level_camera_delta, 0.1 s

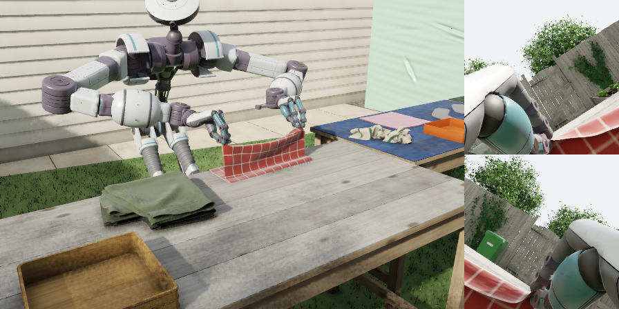R -29 441 1420, 53 65 -54, 46 -76 -47, 0, tips 21 40 152, 29 54 152, 7 52 150. L 261 437 1605, 30 65 -69, -25 76 60, 0, tips 19 -42 153, 29 -53 152, 7 -56 153. Base. Camera 1383, -1 33 94, 100 2 0

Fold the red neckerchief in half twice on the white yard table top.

R492512512494499494500t504526490i500487494m500498499 L492513513492501497500t506469488i500513494m499506497
